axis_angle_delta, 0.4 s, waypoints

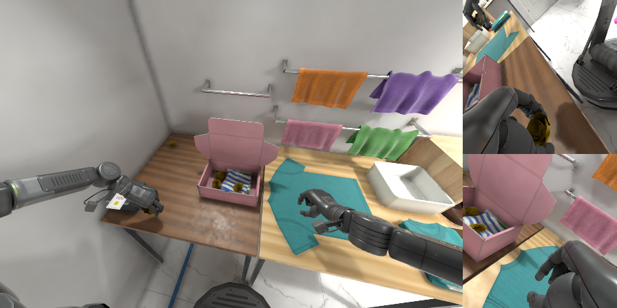R 403 -195 903, 21 22 -95, 95 19 26, 8, tips 15 30 124, 15 64 125, 7 44 74, -10 40 66, -22 39 59. L 353 382 816, 4 0 -100, 6 100 0, 35, tips 15 -23 124, 24 -71 126, 6 -73 125, -10 -41 62, -22 -39 56. Base. Head 8 42. Camera 80 12 1433, 72 10 -68, 14 -99 0

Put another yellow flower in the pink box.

right position: 0.0 -0.1 0.0; rotation: 0.47 0.87 -0.12 0.7; gripper: 0.9; thumb: 0.0 0.0 0.0; index: 0.0 0.1 0.0; ring: 0.0 0.0 0.0; little: 0.0 0.0 0.1
left position: 1.3 -1.8 4.0; rotation: -0.19 -0.78 0.59 0.4; gripper: 3.2; thumb: 0.0 -0.1 0.0; index: 0.0 0.0 -0.1; middle: 0.0 0.1 0.0; ring: 0.0 0.0 0.2; little: 0.1 0.0 0.2
base: 0.1 0.1 0.0
